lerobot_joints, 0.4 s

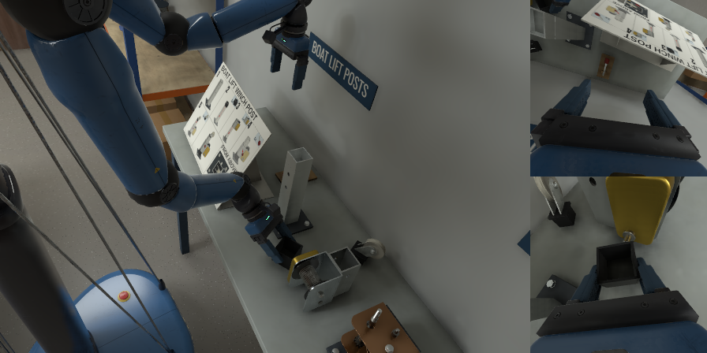R joints -18 8 51 -55 -66 -69, 469 -262 31, 31 -68 -66, -91 -42 0, 63. L joints -17 44 70 0 -114 17, 636 41 368, 0 0 -100, 0 100 0, 94. Torso joints 845. Base. Camera 14 -698 883, 46 57 -69, 83 -55 10
{"right_j1.pos": -18.4, "right_j2.pos": 7.5, "right_j3.pos": 51.2, "right_j4.pos": -55.3, "right_j5.pos": -65.7, "right_j6.pos": -68.6, "right_grip.pos": 66, "left_j1.pos": -17.5, "left_j2.pos": 44.0, "left_j3.pos": 70.3, "left_j4.pos": 0.0, "left_j5.pos": -114.3, "left_j6.pos": 17.4, "left_grip.pos": 100, "t1.pos": 845.0, "forward.pos": 0.0, "left.pos": 0.0, "turn_left.pos": 0.0}

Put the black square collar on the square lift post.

{"right_j1.pos": -18.5, "right_j2.pos": 3.7, "right_j3.pos": 62.4, "right_j4.pos": -52.8, "right_j5.pos": -70.1, "right_j6.pos": -74.9, "right_grip.pos": 56, "left_j1.pos": -17.5, "left_j2.pos": 43.9, "left_j3.pos": 70.5, "left_j4.pos": 0.0, "left_j5.pos": -114.4, "left_j6.pos": 17.5, "left_grip.pos": 100, "t1.pos": 845.0, "forward.pos": 0.0, "left.pos": 0.0, "turn_left.pos": 0.0}
